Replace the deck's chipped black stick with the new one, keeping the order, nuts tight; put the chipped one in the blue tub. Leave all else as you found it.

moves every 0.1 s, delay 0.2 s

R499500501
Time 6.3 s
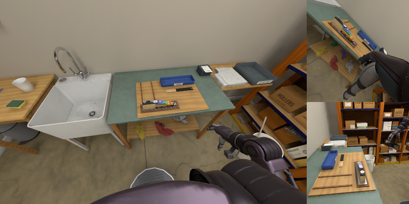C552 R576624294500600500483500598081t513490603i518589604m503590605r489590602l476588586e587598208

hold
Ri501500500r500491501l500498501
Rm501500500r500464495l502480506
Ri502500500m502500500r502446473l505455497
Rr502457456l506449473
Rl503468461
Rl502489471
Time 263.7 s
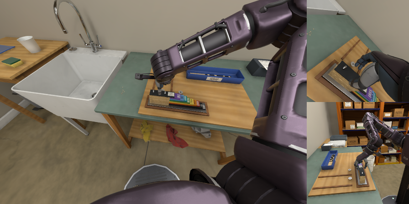C552 R510580337501600497512502599037t512515604i520565605m505565606r492536547l482535543e566507304

R517497509501482500500r500500503l500500505e535517489
R515499508500481500500r500501504e534524491
R515500508500481500500e532527491
R515500507500482500500i500501500e529526490
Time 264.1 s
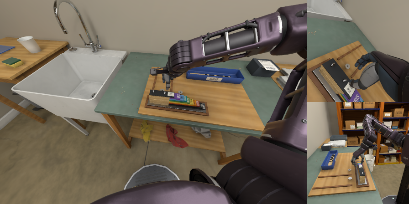C552 R518577342502600498485502599037t512515604i520564605m505565606r492534552l482533548e583513298

R514500506500482500500r500500501l500500501
R512500506500481500500
R512502506500481500500r500499501
R512504506500481501500
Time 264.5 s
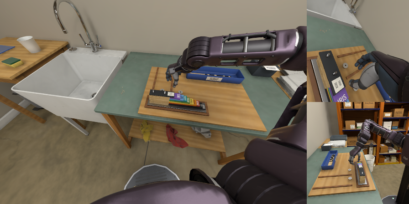C552 R524577345502600498459502591038t512515604i520565605m505565606r492535555l482533550e593522294

R512505506501482501500
R511506505501482500500
R510508505500481500500
R509510505500481500500
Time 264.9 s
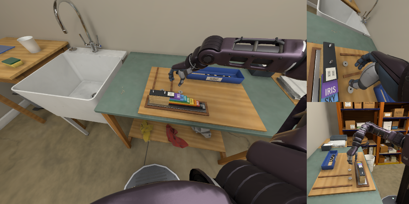C552 R529579347501600499439501579038t512515604i520565605m505565606r492534555l482533550e597526291

R508511505501481500500
R508512504501481500500e501509502
R508513503500481500500e500508503
R508515504500481500500
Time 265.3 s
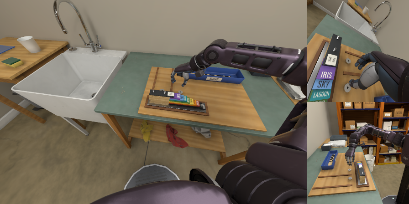C552 R534584350500600499417501556038t512515604i520565605m505565606r492534555l482533550e599532291

R509517505501481500500
R510519505501482500500
R510522504501484500500
R506523503500490500500
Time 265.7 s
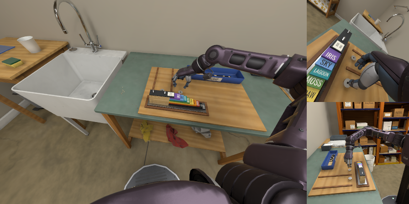C552 R537590352500600500406500535038t512515604i520565605m505565606r492534555l482533550e599536293

R503521501
R500513500
hold
hold
